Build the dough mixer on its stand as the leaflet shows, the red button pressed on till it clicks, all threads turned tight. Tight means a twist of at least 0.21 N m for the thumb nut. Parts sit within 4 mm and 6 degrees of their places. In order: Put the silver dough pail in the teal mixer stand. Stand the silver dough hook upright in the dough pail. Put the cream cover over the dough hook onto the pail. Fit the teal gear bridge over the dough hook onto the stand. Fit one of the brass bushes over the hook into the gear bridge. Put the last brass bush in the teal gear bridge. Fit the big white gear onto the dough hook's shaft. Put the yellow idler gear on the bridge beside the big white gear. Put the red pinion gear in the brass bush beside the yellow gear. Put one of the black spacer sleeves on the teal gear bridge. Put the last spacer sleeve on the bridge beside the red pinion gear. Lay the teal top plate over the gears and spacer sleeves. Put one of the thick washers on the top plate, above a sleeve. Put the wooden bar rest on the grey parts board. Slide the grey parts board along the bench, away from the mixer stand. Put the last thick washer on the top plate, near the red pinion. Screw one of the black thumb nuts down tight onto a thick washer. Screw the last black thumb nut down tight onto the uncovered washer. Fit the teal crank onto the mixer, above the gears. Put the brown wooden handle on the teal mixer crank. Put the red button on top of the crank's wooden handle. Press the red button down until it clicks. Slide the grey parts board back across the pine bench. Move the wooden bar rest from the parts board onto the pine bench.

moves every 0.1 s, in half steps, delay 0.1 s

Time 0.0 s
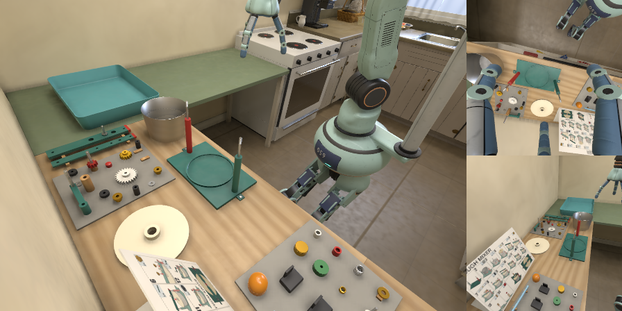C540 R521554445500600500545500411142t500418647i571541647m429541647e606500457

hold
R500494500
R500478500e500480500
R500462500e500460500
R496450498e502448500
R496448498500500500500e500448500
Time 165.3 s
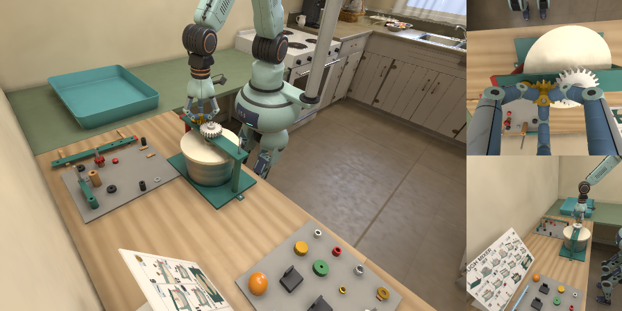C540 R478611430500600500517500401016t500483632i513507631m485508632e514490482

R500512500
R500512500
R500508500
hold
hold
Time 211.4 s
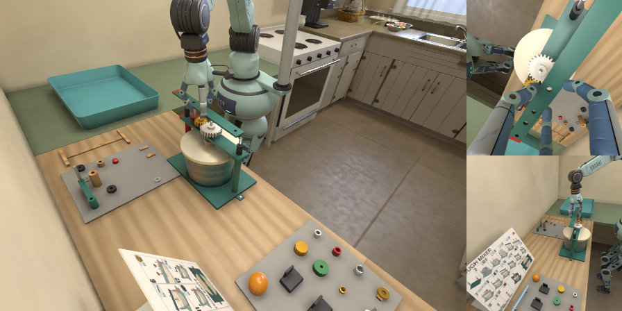C540 R481593417510599509429513431048t500484652i531525648m468525647e496499489

hold
hold
R500500500
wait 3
R500498502
R504498504
R508500508
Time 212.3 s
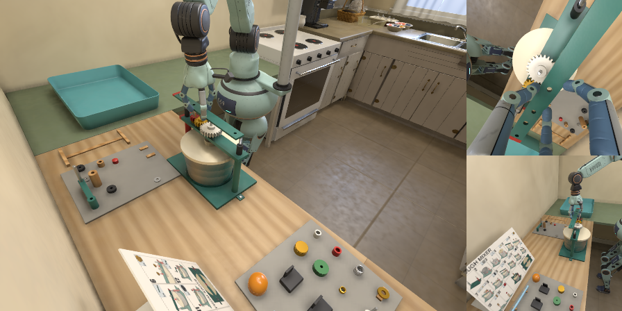C540 R481594417510599509428513432048t500484652i531525648m468525647e495499489

R508500508
R508498508
R508500508
R508500508498500498500
R508502508
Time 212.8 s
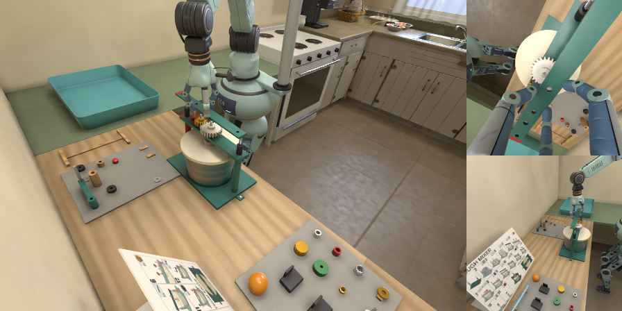C540 R483595419510599509428513432048t500484652i531525648m468525647e496498490

R508502508498500500500
R508502508
R508502508498500500500
R506504506496498500500
R504506504
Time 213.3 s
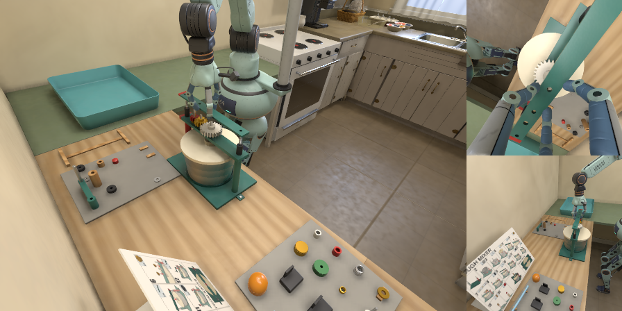C540 R485595421511599507428512431048t500484652i531525648m468525647e497496493

R502508502
R500508500
R500506500
R500504500
R500502500
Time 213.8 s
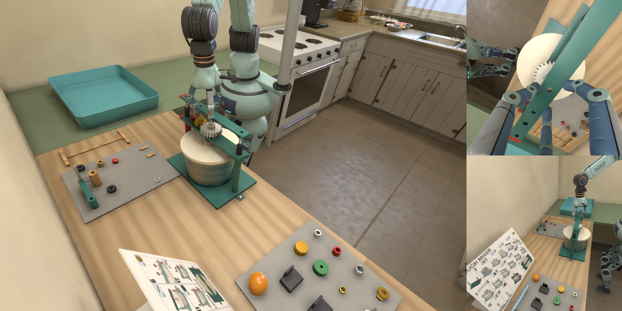C540 R486597422510599506429511431048t500484652i531525648m468525647e497496493

hold
R500500500
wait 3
R500504500
R500508500
R500510500
